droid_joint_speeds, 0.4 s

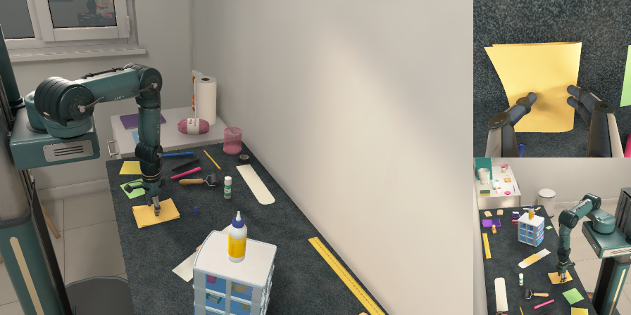R joints 74 -109 86 102 -8 -9 -51, 298 10 15, 1 3 -100, -7 100 3, 42, tips 0 -29 122, 10 27 123, -10 28 123. Torso joints 808. Camera 154 -1012 834, 34 78 -52, 93 -38 4

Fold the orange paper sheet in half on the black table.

[-0.36, 0.16, 0.04, 0.07, 1.00, -0.02, -0.78, 0.61, 0.000, 0.016, -0.002, 0.000, -0.008, -0.001, 0.000, -0.008, -0.001, 0.004]
